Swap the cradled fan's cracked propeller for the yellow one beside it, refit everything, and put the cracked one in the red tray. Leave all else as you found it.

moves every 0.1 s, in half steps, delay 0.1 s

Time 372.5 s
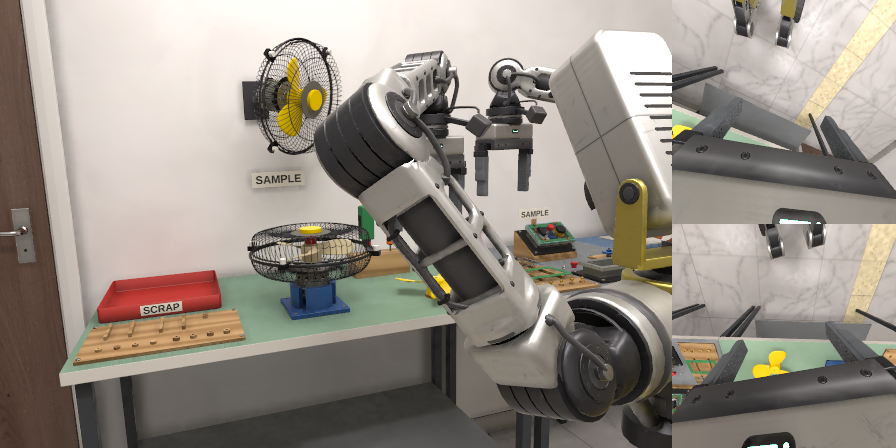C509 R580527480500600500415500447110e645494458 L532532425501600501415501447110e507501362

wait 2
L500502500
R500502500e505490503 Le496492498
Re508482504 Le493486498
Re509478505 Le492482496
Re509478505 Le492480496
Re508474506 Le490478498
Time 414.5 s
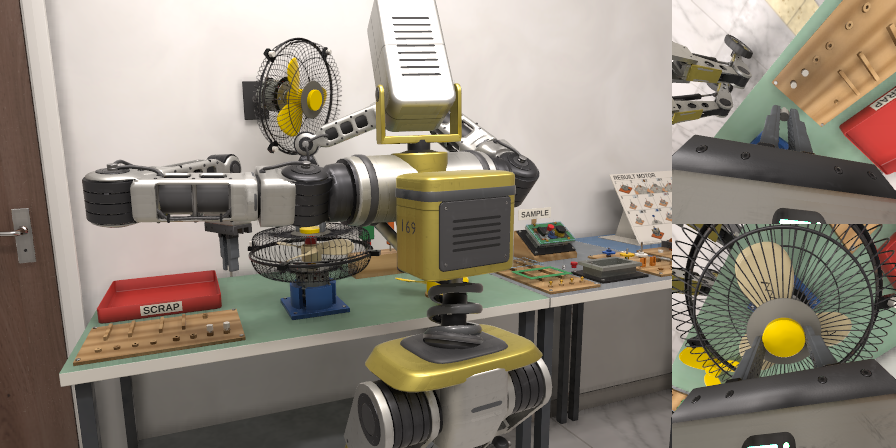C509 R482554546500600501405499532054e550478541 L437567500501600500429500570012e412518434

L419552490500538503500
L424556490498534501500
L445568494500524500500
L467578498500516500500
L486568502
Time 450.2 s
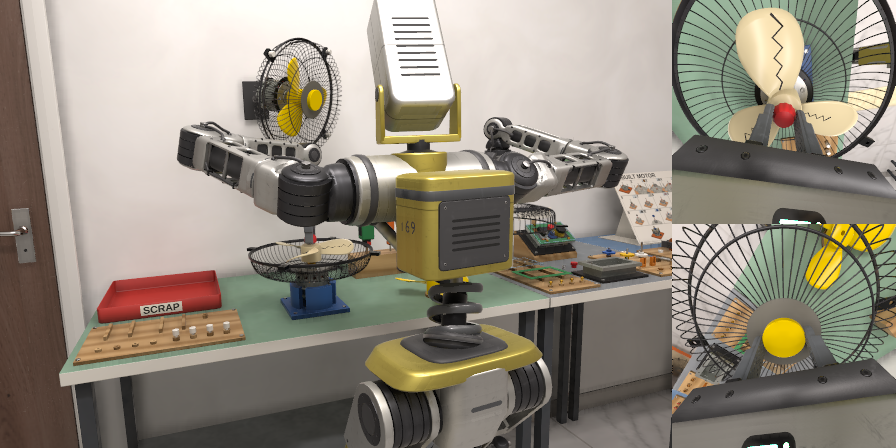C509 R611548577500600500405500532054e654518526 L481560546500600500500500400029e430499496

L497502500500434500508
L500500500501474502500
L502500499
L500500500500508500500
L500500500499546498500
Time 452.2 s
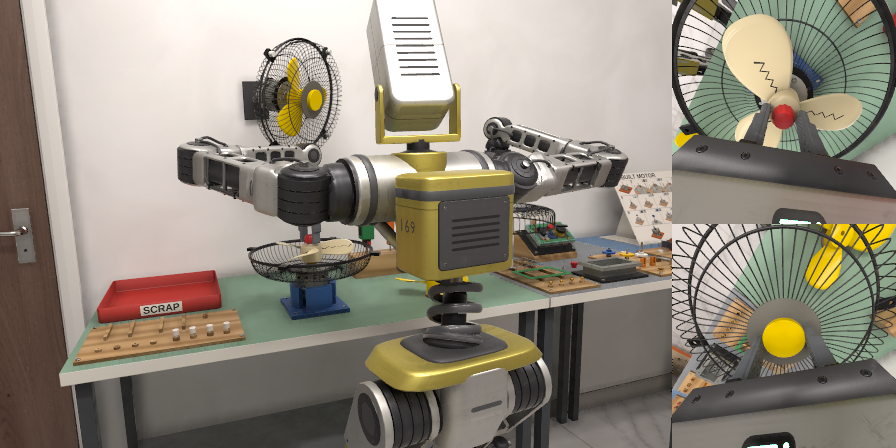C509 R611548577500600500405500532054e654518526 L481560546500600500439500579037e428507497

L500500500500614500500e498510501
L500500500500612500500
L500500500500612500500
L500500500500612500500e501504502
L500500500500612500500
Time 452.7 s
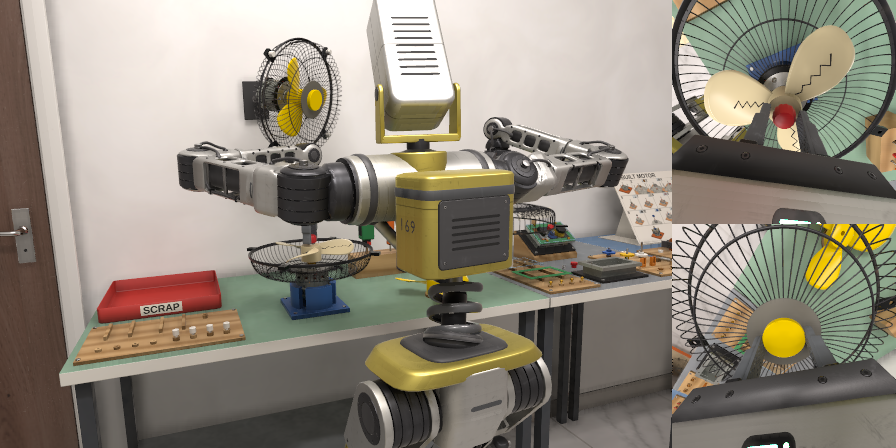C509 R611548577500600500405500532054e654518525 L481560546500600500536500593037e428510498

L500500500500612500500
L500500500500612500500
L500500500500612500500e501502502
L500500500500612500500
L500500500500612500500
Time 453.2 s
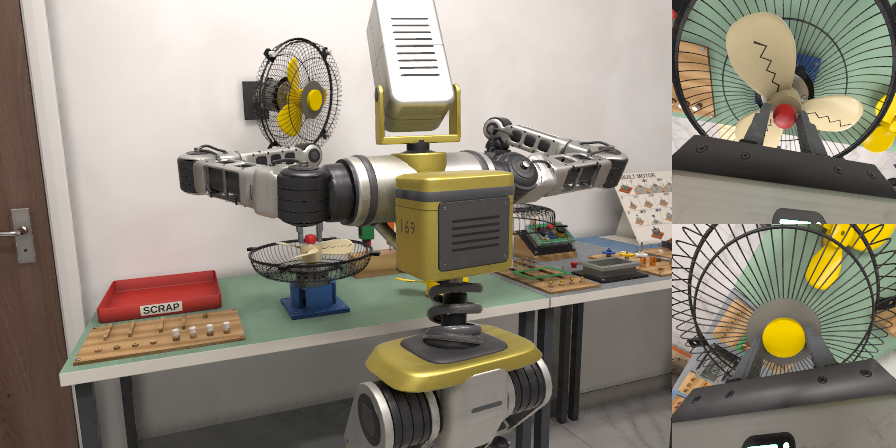C509 R611548577500600500405500532054e654518526 L481560546500600500599500517037e428512498

L500500500500612500500
L500500500499604498500e501504502
L500500500499566498500
L500500500500526500500
hold
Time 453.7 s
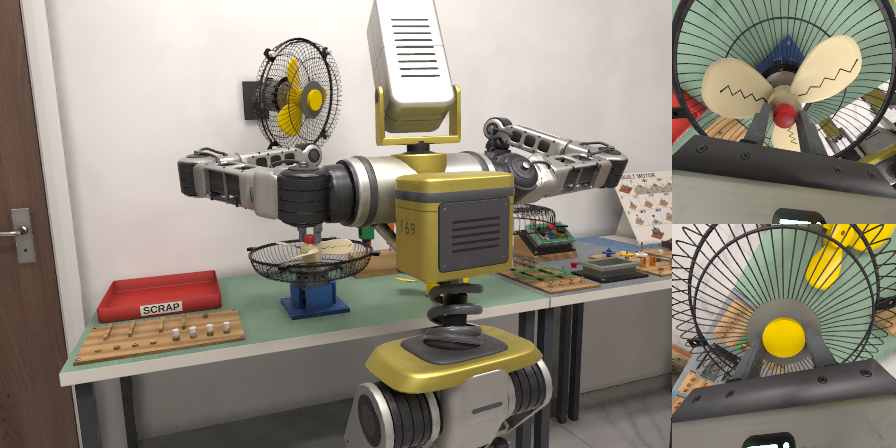C509 R611548577500600500405500532054e654519526 L481560546500600500581500441037e428513499

L500500500500500500463
hold
hold
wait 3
L500500500500454500500
L500500500500408500500
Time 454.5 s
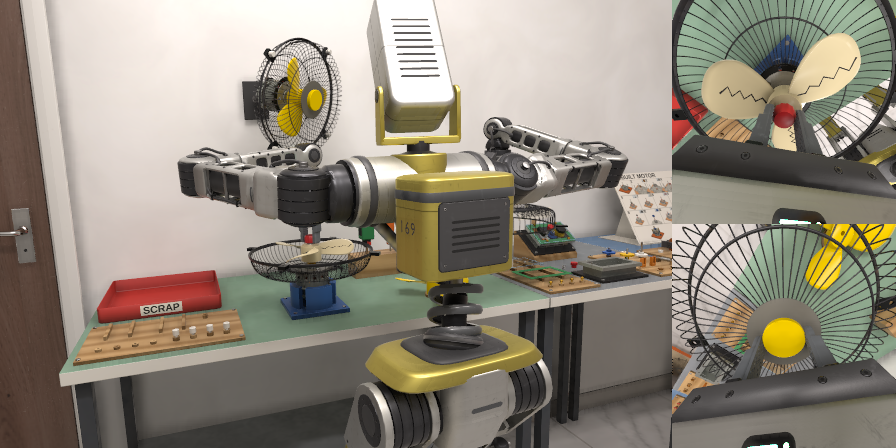C509 R611548577500600500405500532054e654519526 L481560546500600500580500440029e428513499

L498500501500390500500
L497500500500388500500e500486497
L497500500501388502500
L497500500501388502500
L497500500501386502500
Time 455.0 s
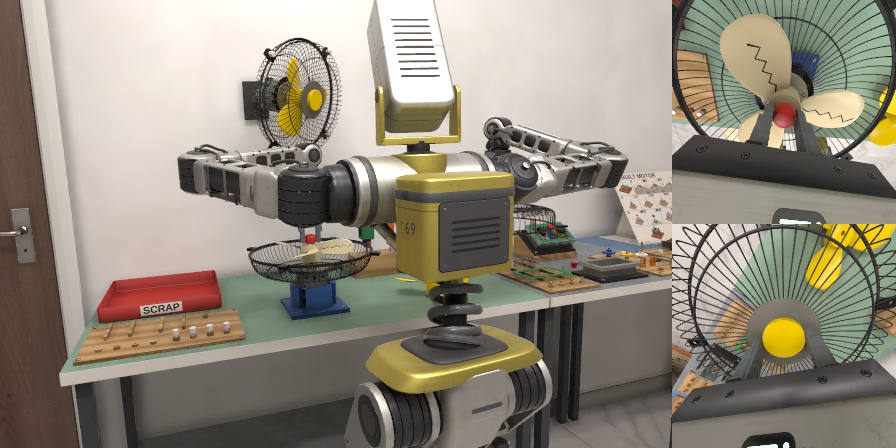C509 R611548577500600500405500532054e654519526 L481560546500600500596500529029e428511498

L497500500501386502500e499492498
L497500500501388502500
L497500500500388500500e502486499
L497500500498388501500
L497500500498388501500
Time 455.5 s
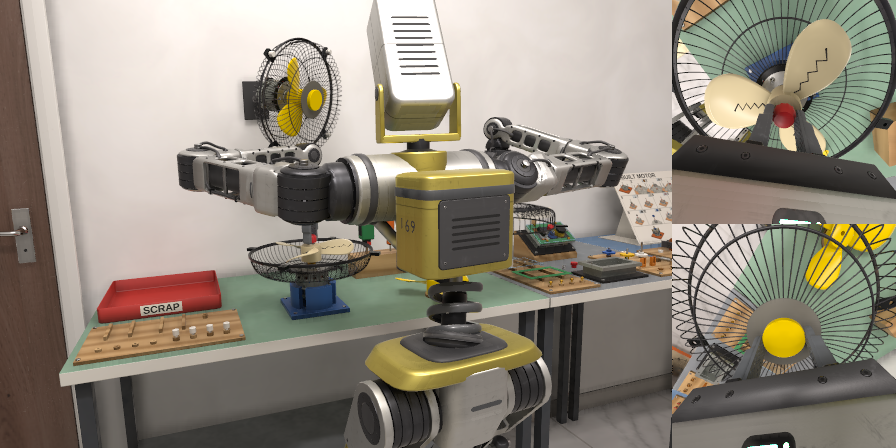C509 R611548577500600500405500532054e654518525 L481560546501600500525500597029e428510498

L497500500501388502500
L497500500500386503500e500488497
L497500500498386501500
L497500500498388501500e503482497
L497500500500388500500
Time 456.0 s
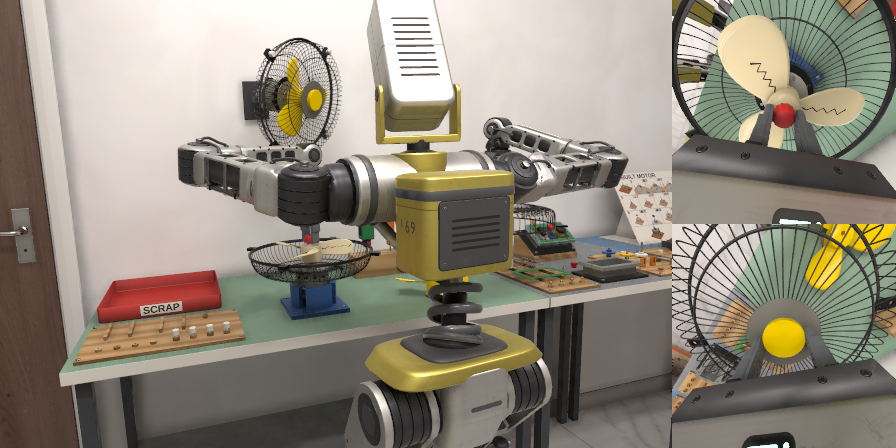C509 R611548577500600500405500532054e654518526 L481560546500600500429500571029e428507498

L497502500500388500500
L497502500498388501500
L497502500498386501500e504482499
L497502500500386500500
L499502498500388500500
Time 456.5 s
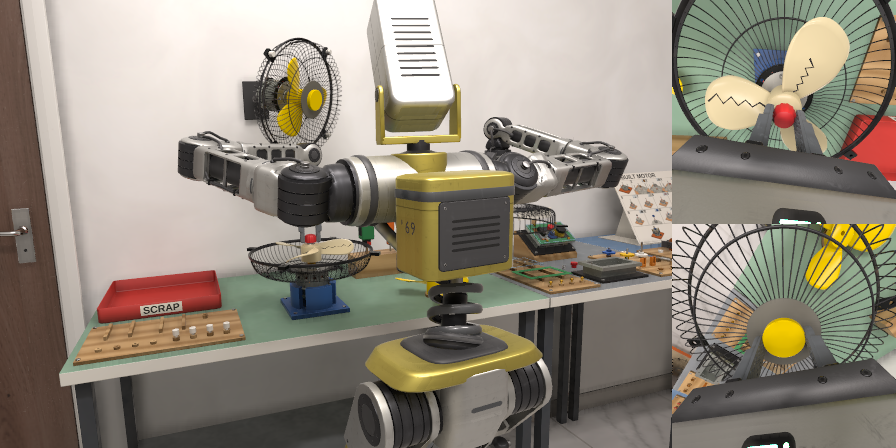C509 R611548577500600500405500532054e654518526 L481560546500600500406500466029e429503497

L497502500500388500500
L497502500500388500500e503484497
L497502500500388500500
L497502500500388500500
L497502500500388500500
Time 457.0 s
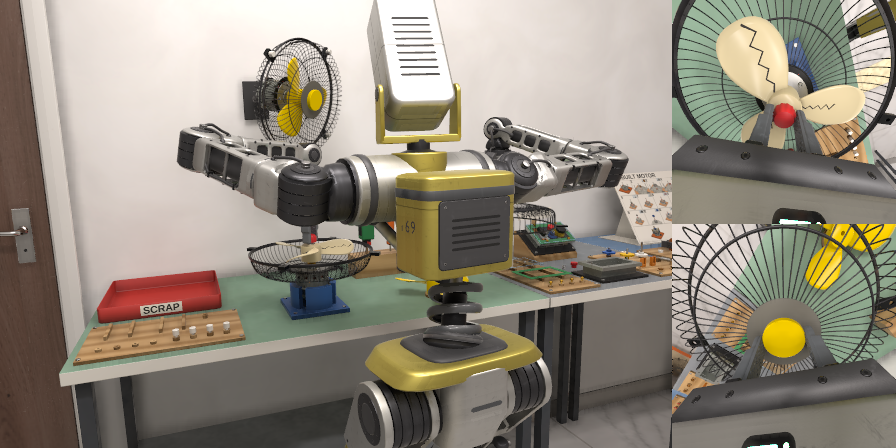C509 R611548577500600500405500532054e654518525 L481560546500600500470500405029e429500496

L497502500500394500510e506482498
L497502500500432500508
hold
L500500500500496500500
hold
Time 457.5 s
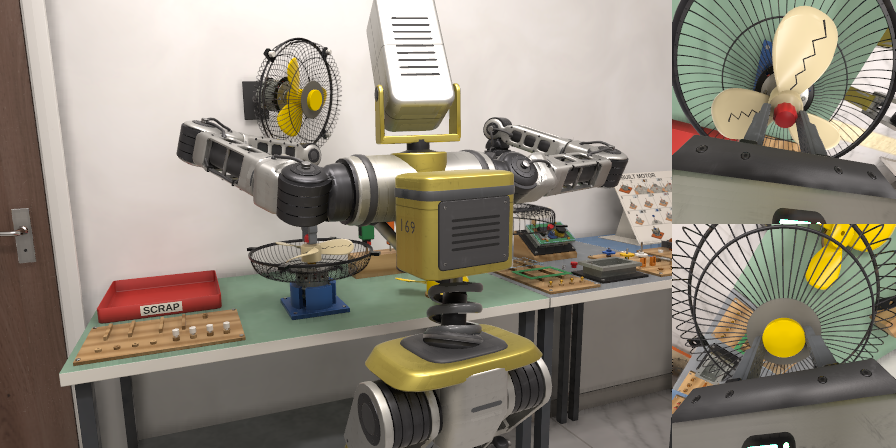C509 R611548577500600500405500532054e654518526 L480560546500600500540500408037e430497496

L502498499500508500500
L502496499500514500500
L500494500500516500500
L500496500500522500500
L500498500500556500500
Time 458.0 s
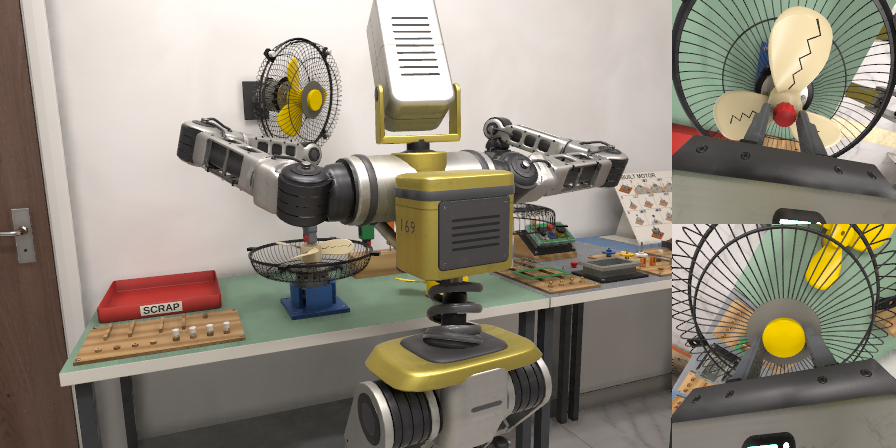C509 R611548577500600500405500532054e654518526 L481559546500600500533500405037e430497496

L500500500500592500500
L500500500500610500500e497512503
L499500498500612500500
L500498500500614500500
L500500500500614500500
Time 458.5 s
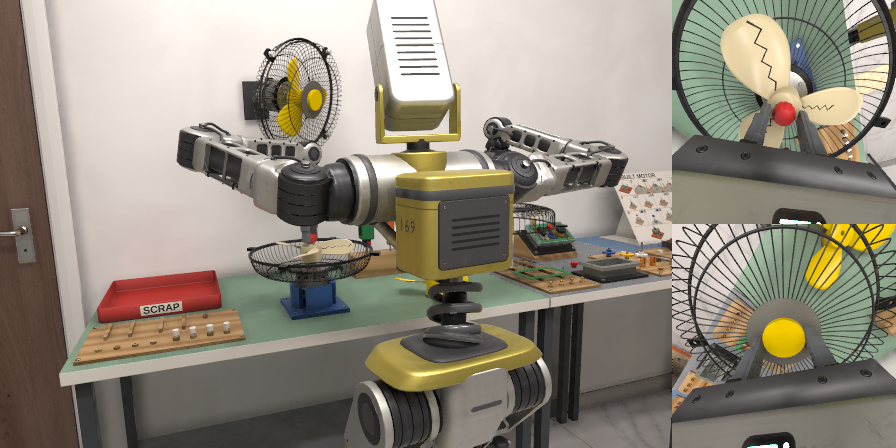C509 R611548577500600500405500532054e654518525 L481559546500600500457500410037e429500496

L500500500500614500500e500510503
L499500498500614500500
L500500500500614500500
L500500500500614500500
L500500500500614500500e500508503
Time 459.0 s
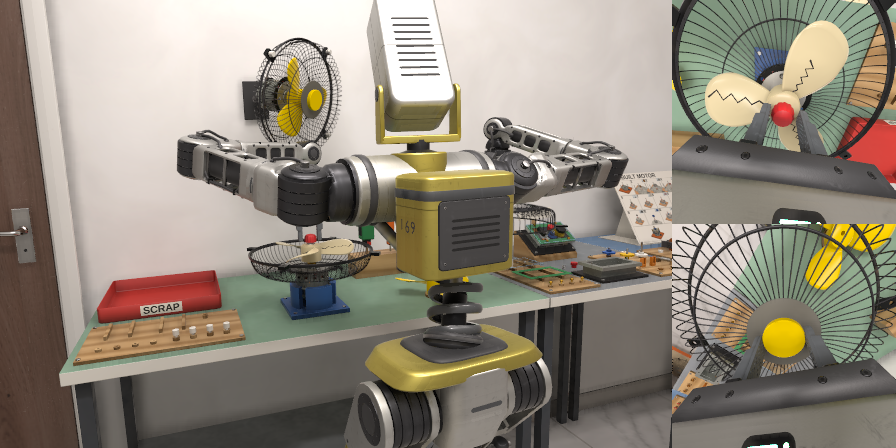C509 R611548577500600500405500532054e654518525 L481559546500600500400500492037e428504497

L500500500498614501500
L500500500500614500500
L500500500500614500500e498510501
L499500498500614500500
L502500499500614500500
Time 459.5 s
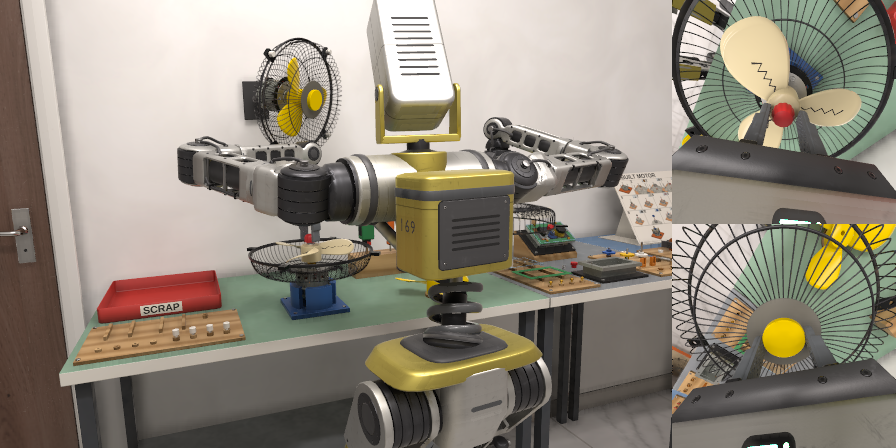C509 R611548577500600500405500532054e654518525 L480559546500600500452500588037e428508498

L500502500500614500500e498510501
L500500500500614500500
L500500500500614500500
L500500500500614500500e501504502
L500500500500614500500
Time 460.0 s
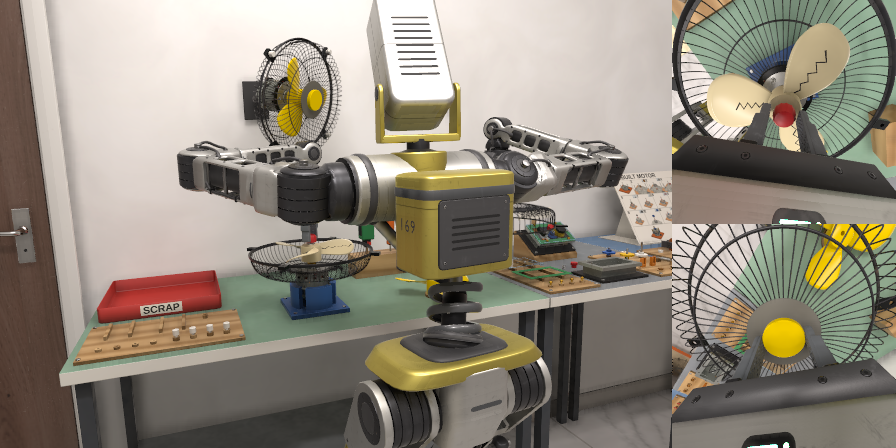C509 R611548577500600500405500532054e654518525 L481559546500600500543500590037e428510498

L500498500500606500500
L500500500500568500500
L500500500500526500500
hold
L500500500500500500463
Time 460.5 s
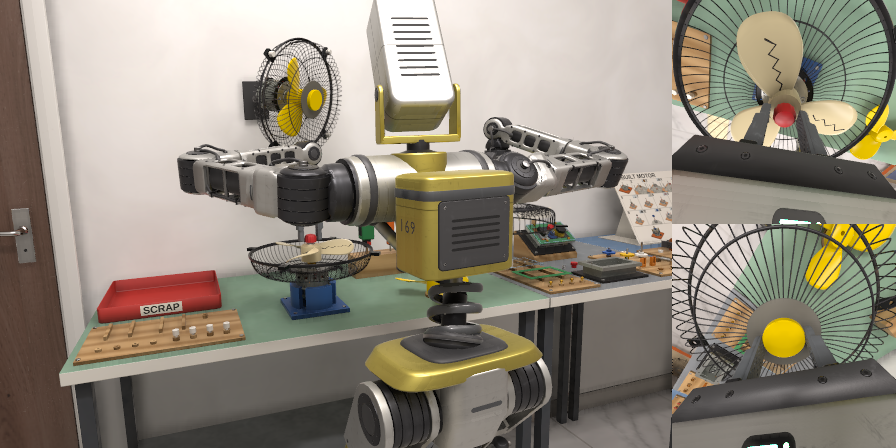C509 R611548577500600500405500532054e654518526 L481559546500600500592500539037e428512498

hold
hold
hold
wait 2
L499500498500454500500
L499500498500406500500e502488499
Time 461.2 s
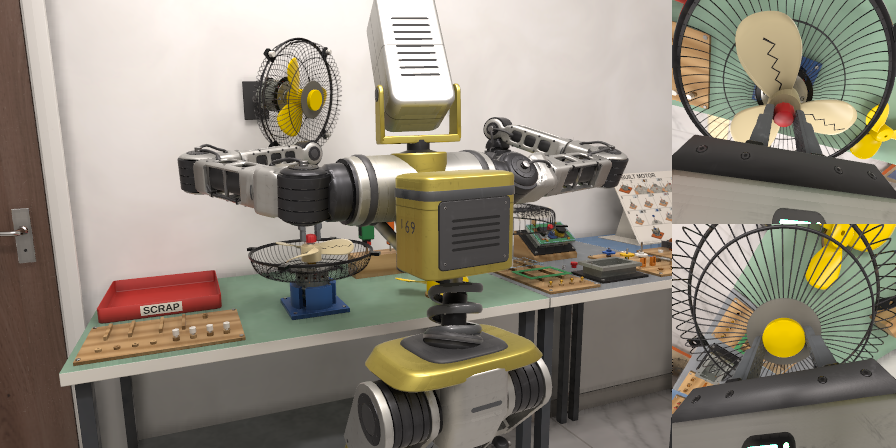C509 R611548577500600500405500532054e654518526 L481559546500600500592500539029e428512499

L499500498500388500500
L499500498500386500500
L499500498500386500500
L499500498500386500500e500488497
L499502498500386500500
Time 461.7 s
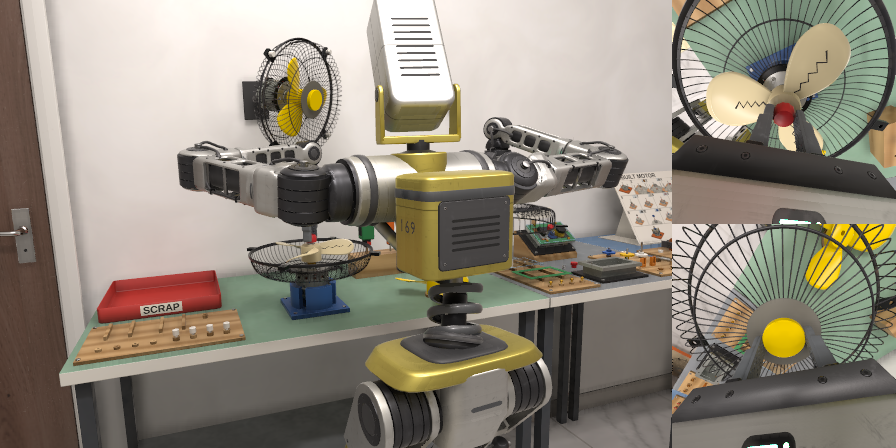C509 R611548577500600500405500532054e654518526 L481559546500600500521500598029e428510498

L497502500500386500500
L497502500500386500500e502488499
L497502500498386501500
L499502498500386503500
L497502500501386502500e503486497
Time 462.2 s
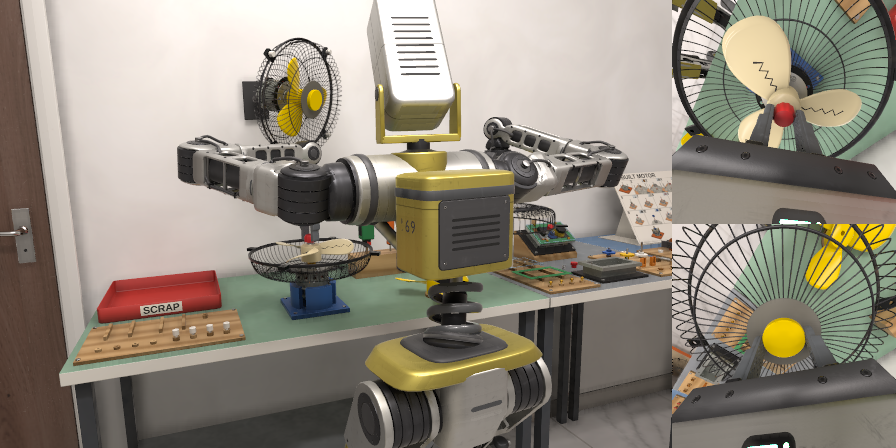C509 R611548577500600500405500532054e654518525 L481559546501600500420501560029e428506497

L497502500500386500500
L497502500500386500500
L497502500498386501500
L497502500498386501500e504482499
L498502501501386502500
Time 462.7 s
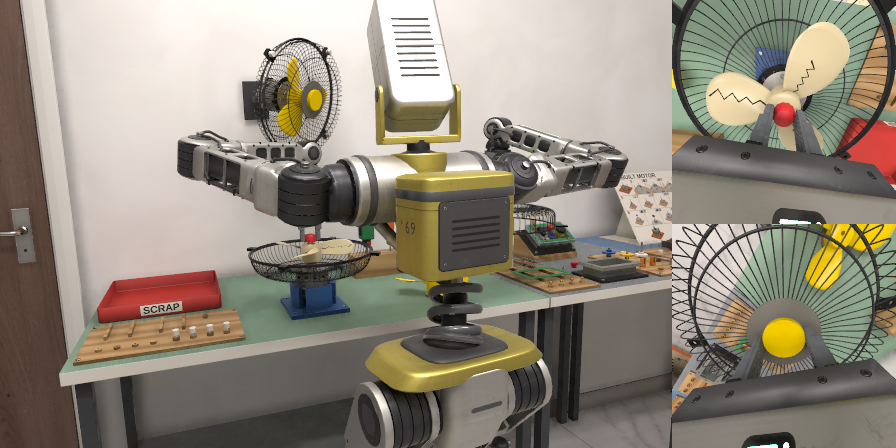C509 R611548577500600500405500532054e654518526 L481559546501600500404501471029e428504497

L497502500501394502500
L497498500500432500500
L497494500
hold
hold
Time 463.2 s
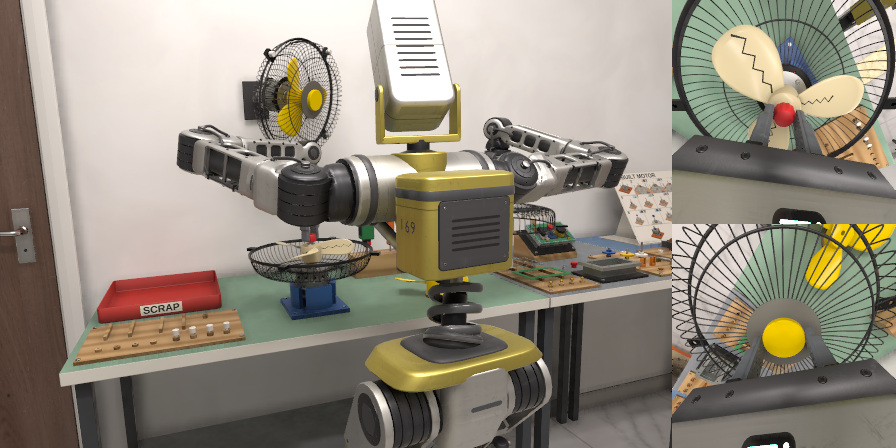C509 R611548577500600500405500532054e654518526 L481558546501600500447500415029e429501496

hold
L497482500
L492468496501506502500
L475472489501518502500
L462486480500532500500
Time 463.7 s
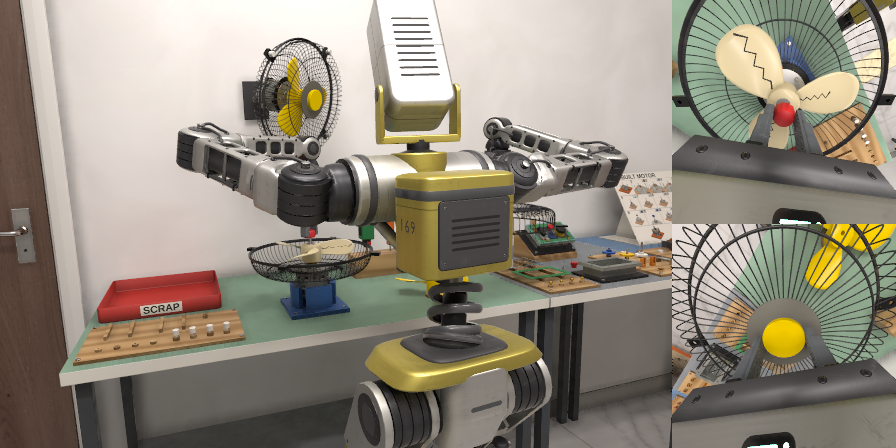C509 R611548577500600500405500532054e654518526 L479554546500600501445501417029e428499494

L454496476497538500500
L453500474498538501500e472506461
L453502474500538500500e473506458
L453500474500538500500
L453502474500538500500
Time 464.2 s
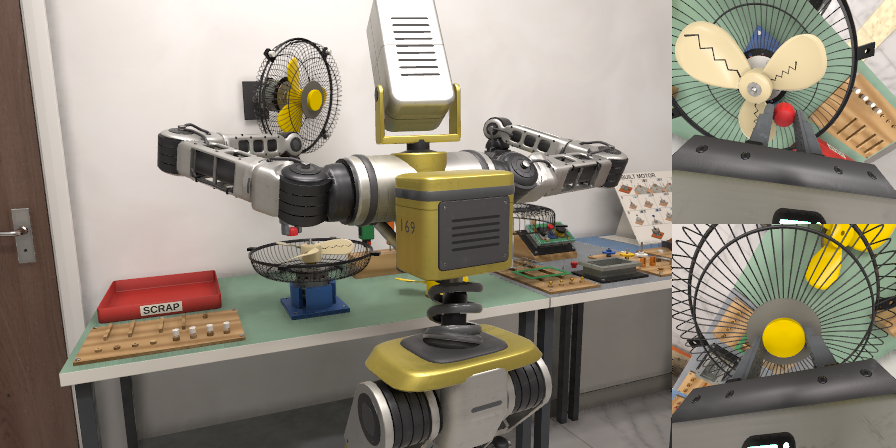C509 R611548577500600500405500532054e654518526 L468553540500600500422500437029e422501486

L451502476500538500500
L451500476500538500500
L451500476500538500500
L453500474498538501500
L453502474498540501500
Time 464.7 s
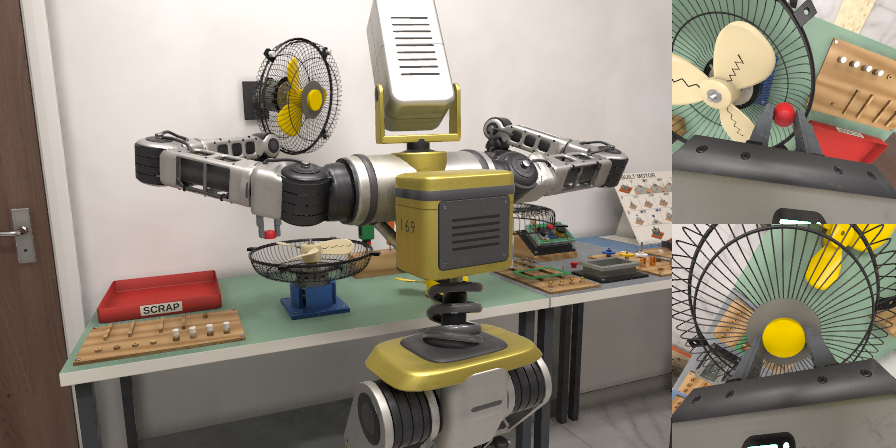C509 R611548577500600500405500532054e654518525 L456554533501600500405501468029e415505474

L453502474500540500500
L451502476500538500500
L451500476500538500500
L453500474500538500500
L454504476500538500500
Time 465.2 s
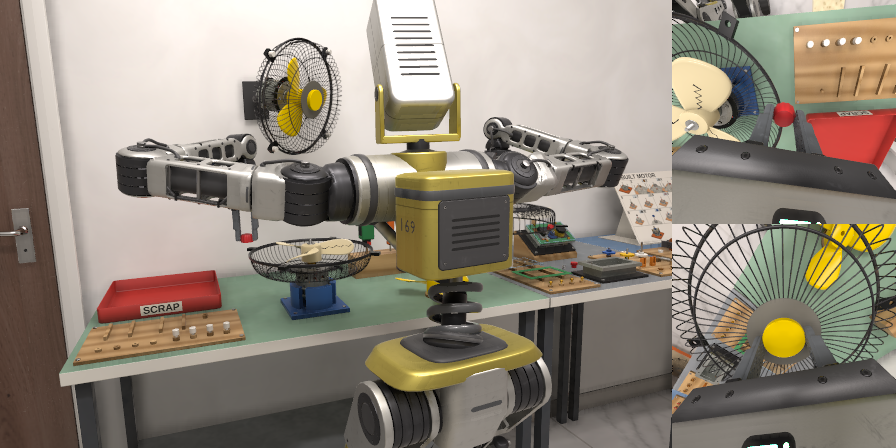C509 R611548577500600500405500532054e654518525 L443554527500600500400500503029e412509463

L455508477498538501500
L458514478498538501500e496508464
L462520480500538500500e497508466
L465528483500538500500
L467534483500538500500
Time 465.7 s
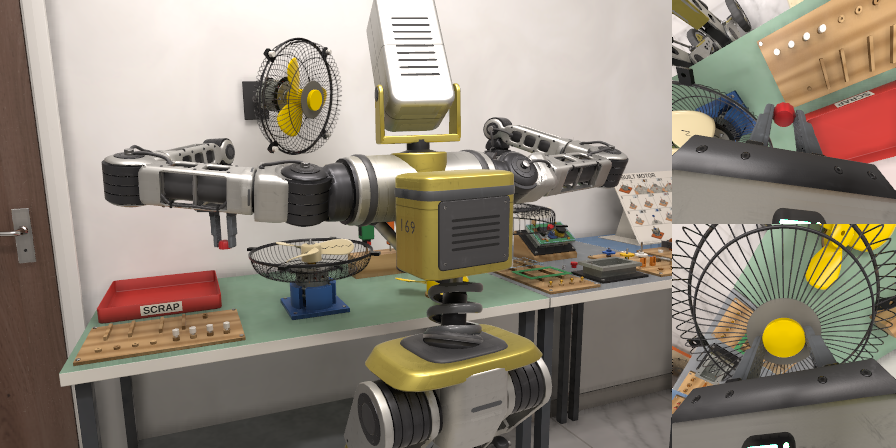C509 R611548577500600500405500532054e654518525 L431557520500600500407500537029e411512453

L472544485500540500500
L476550486500540500500
L478556489500538500500
L478558489500538500500
L480558488501538502500
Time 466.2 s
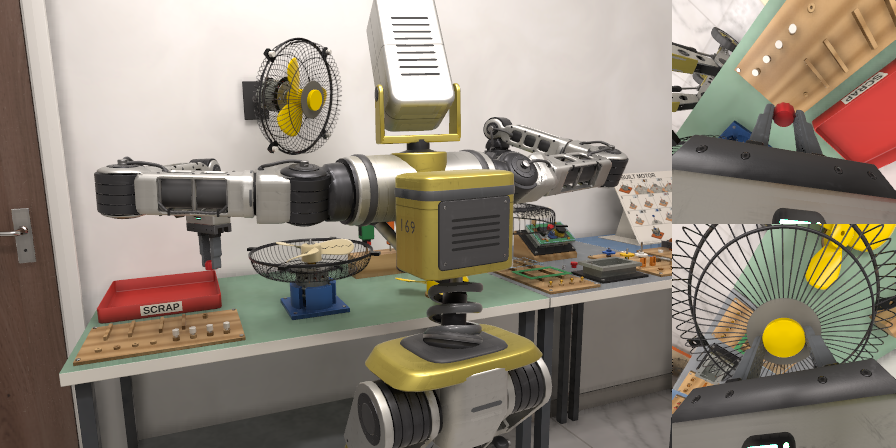C509 R611548577500600500405500532054e654518525 L424569517500600499426501567029e410517447

L480558488501538502500
L480562488500538500500
L478566489500536500500
L482576491500530500500
L489584493500520500500
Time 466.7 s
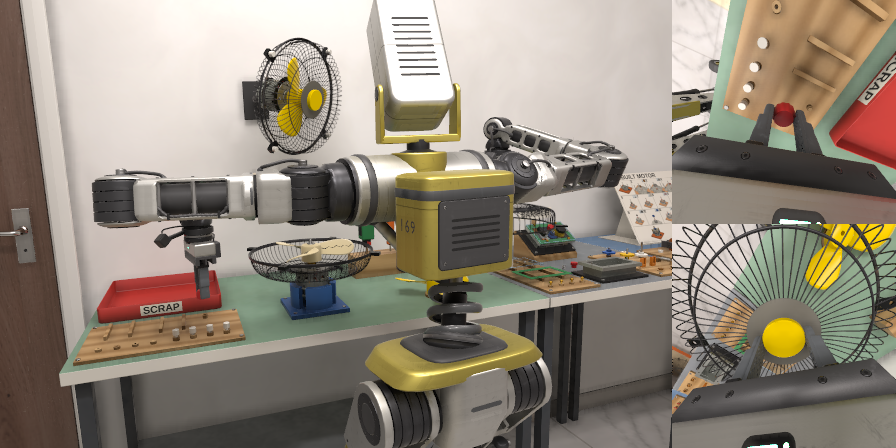C509 R611548577500600500405500532054e654518525 L418587514500600500456500590029e410522444

L496572498500510500500e499508511
L499550498e498502510
L500524500
L500508500500500500513
hold
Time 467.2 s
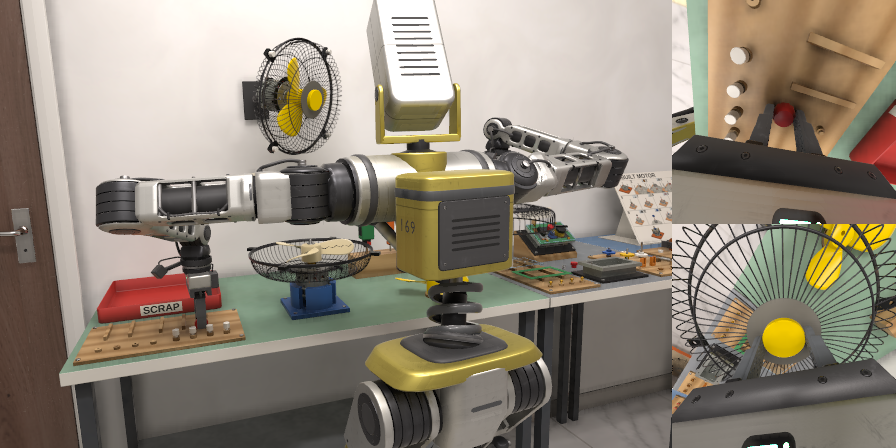C509 R611548577500600500405500532054e654518525 L417601513500600499462500593029e410523446

hold
hold
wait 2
L500478500
L501452502
L505426503
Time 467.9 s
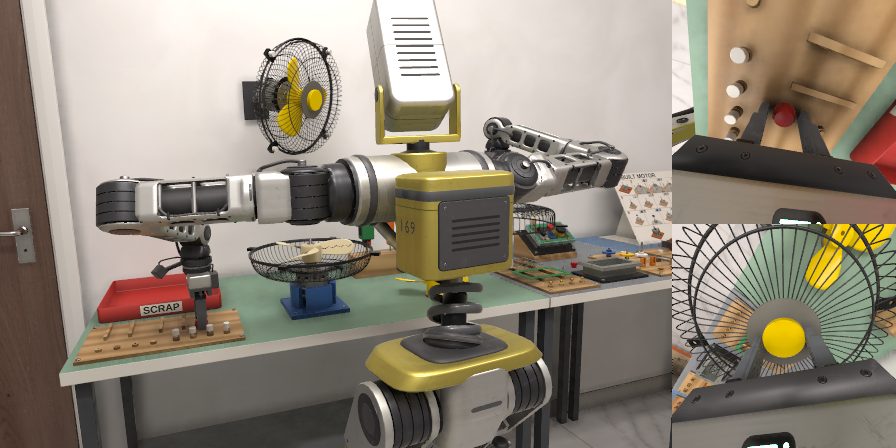C509 R611548577500600500405500532054e654518526 L417600513500600499462501593042e410523446

L512410505
L522402511
L530398517500500500503
L535398520
L539400519
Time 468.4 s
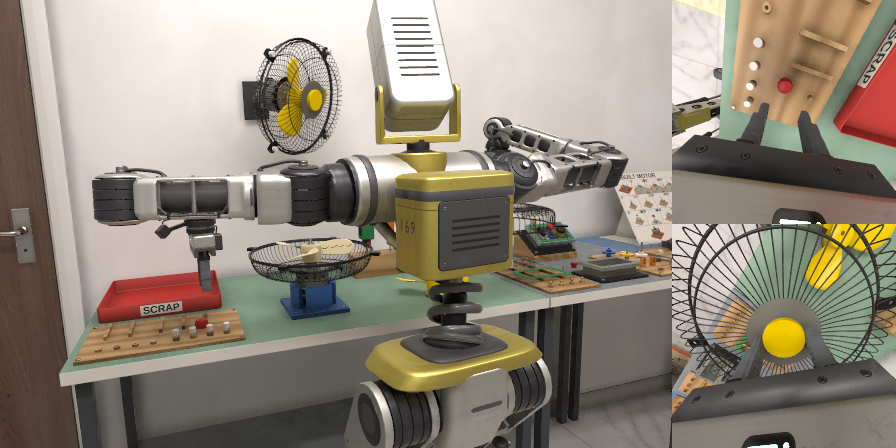C509 R611548577500600500405500532054e654518526 L422573516500600500463500593045e410518446

L553412526e500468541
L565426534e505460559
L580454543
L592478548
L599494550
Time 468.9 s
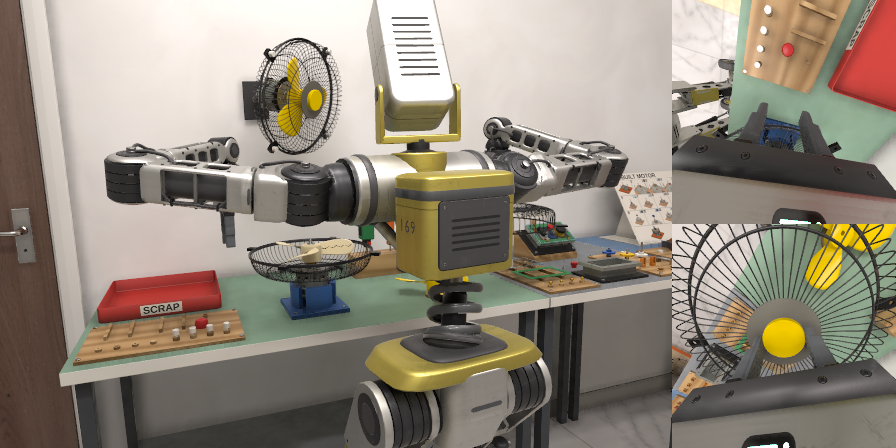C509 R611548577500600500405500532054e654518526 L437555523499600500463500593045e411510458

L598498552
L598502552e532478588
L598502552e539476587
L598500552e546480587
L595500548
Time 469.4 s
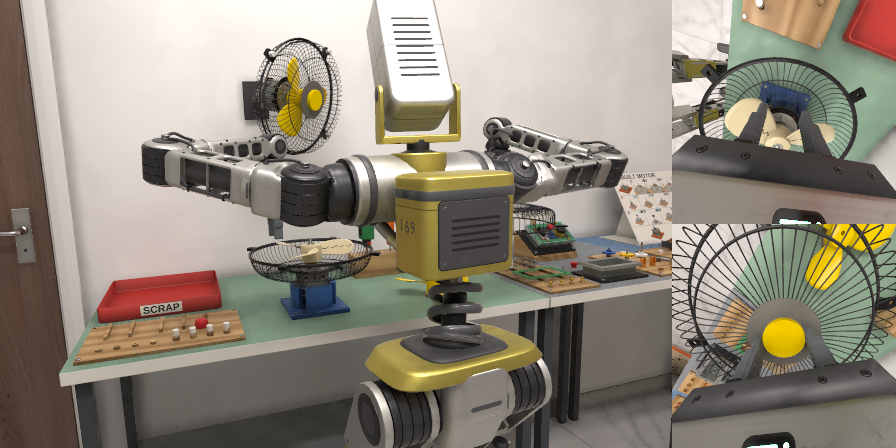C509 R611548577500600500405500532054e654518526 L463554537500600499463501593045e419505482

L577500540
L554500528
L527500514
L509500505
hold
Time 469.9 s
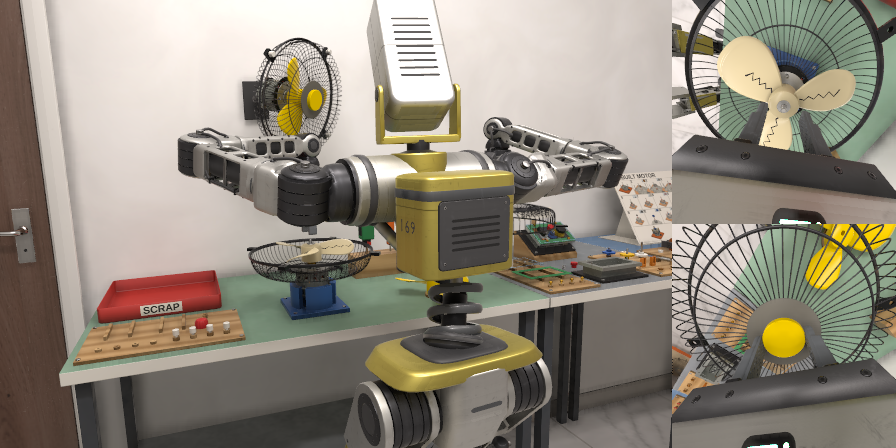C509 R611548577500600500405500532054e654518526 L481554546500600499463501593045e429503497

hold
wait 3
L500518500500500500491
L502534499500500500487
L502538499
L500530500
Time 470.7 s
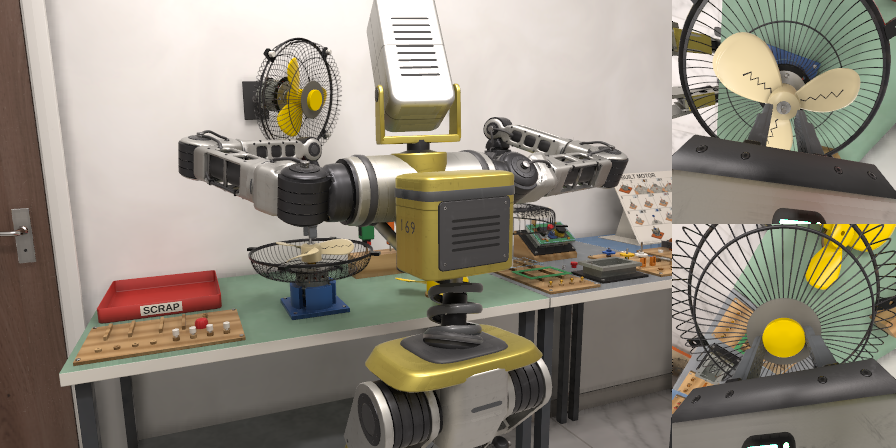C509 R611548577500600500405500532054e654518526 L481558546500600499463501593032e429505497

L500518500
L500506500
hold
L500504500500500500468
hold
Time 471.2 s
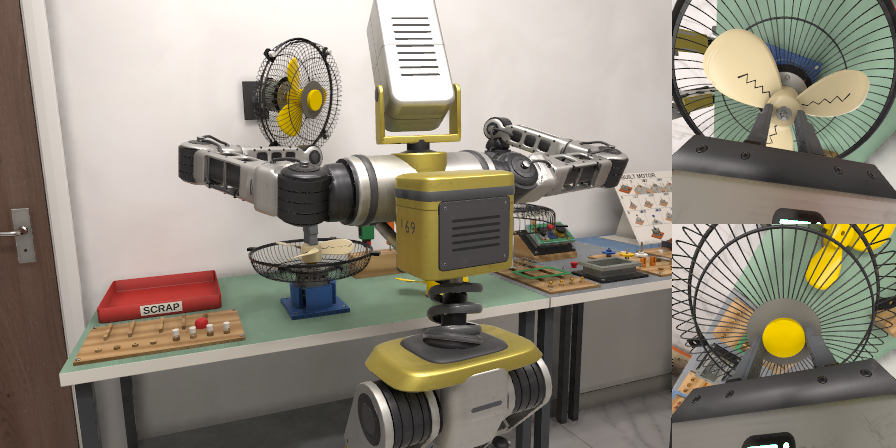C509 R611548577500600500405500532054e654518526 L481561546500600500463500593032e428507498

hold
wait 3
L500496500
L500486500
L500474500e503482497
L497470497e501480494
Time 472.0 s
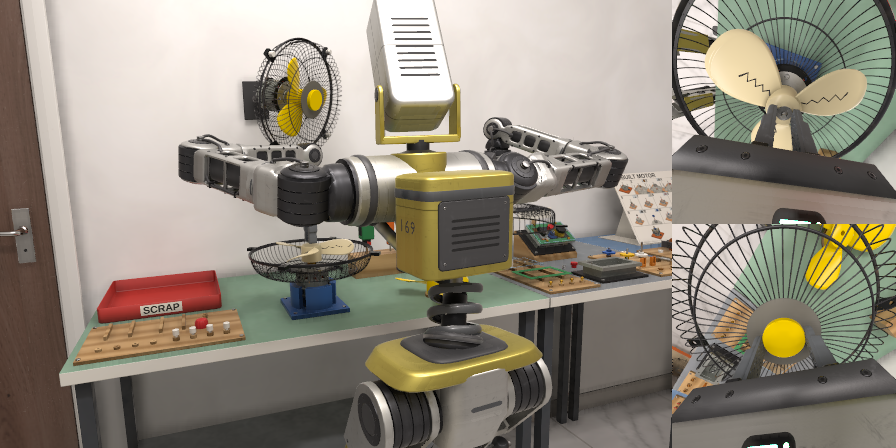C509 R611548577500600500405500532054e654518526 L481559546500600500463500593021e429505497

L485472492e494484487
L466478484
L438488469
L414496457
L401500453
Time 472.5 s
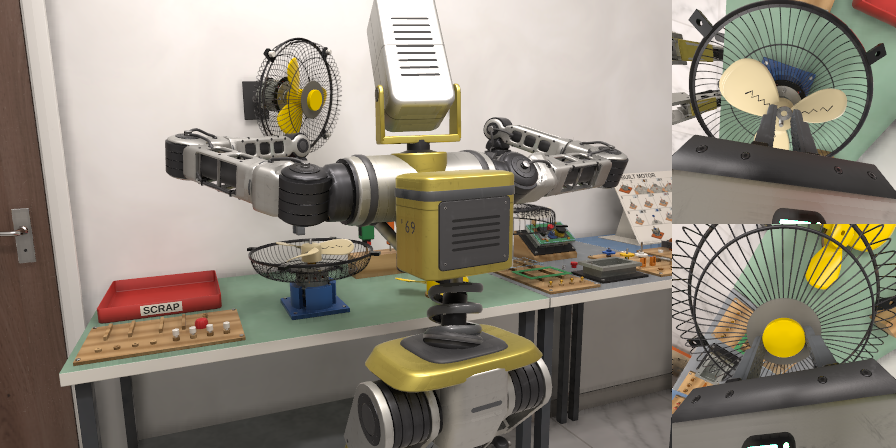C509 R611548577500600500405500532054e654518526 L472554542500600500463500593021e424503491

L399500451
L399500451e463514409
L401500450e470512408
L401504450
L403512453
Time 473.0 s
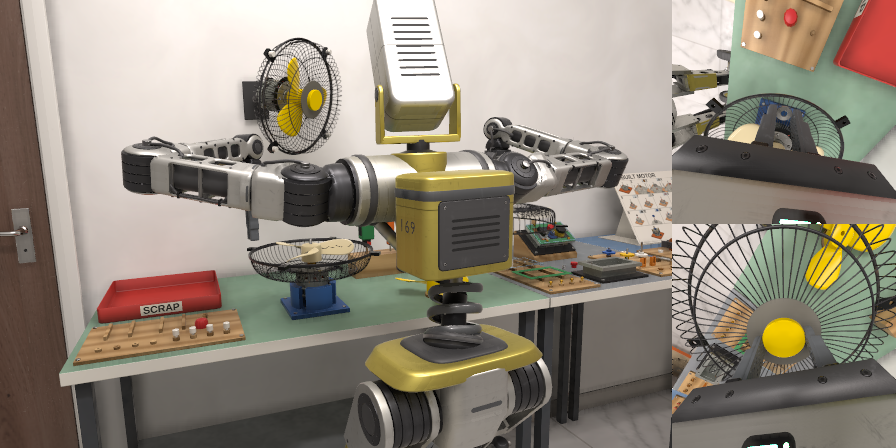C509 R611548577500600500405500532054e654518526 L442554527500600500463500593021e412509463

L414538460
L435566468
L461592481
R500498500 L481606490
L493610495
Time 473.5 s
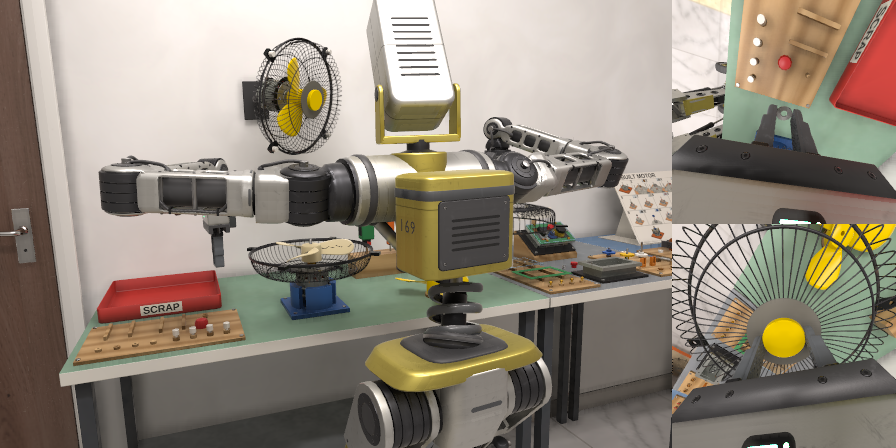C509 R611548577500600500405500532054e654518525 L428570520500600500463500593021e410516451

L496608498e501518502
L496602498
L497594500
L499574498
L500550500
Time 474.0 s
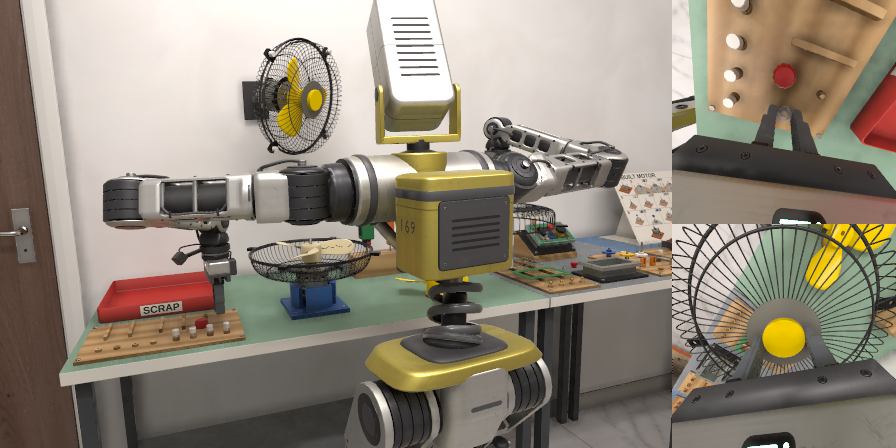C509 R611548577500600500405500532054e654518526 L426597519500600499463500593021e410522452

L500526500
L502508499500500500511
hold
hold
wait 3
L500482500
